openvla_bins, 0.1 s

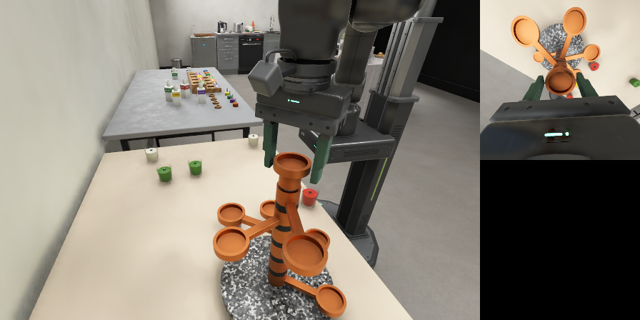R 79 9 367, 0 86 52, -82 -30 48, 65. Camera 502, 0 -86 -51

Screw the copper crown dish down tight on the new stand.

128 128 128 128 128 128 94
